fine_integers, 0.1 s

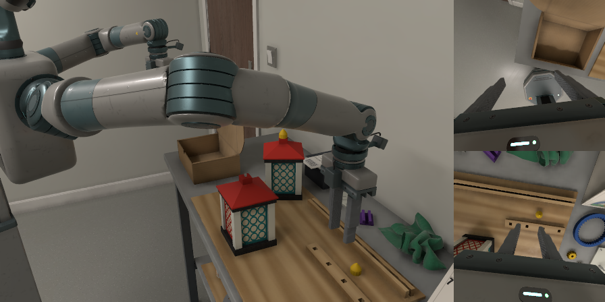R 482 -699 114, -1 1 -100, -35 -94 -1, 45. L 538 122 238, 0 0 -100, 0 -100 0, 128. Base. Camera -146 -1098 633, 57 72 -40, 77 -64 -5
48188,-69883,11412,-30793,5601,201,4507,53779,12160,23764,-31389,8,5,12800,0,0,0

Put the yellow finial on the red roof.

49406,-73360,7924,-30897,5594,17,4507,53767,12180,23766,-31400,7,25,12800,-2,-7,5
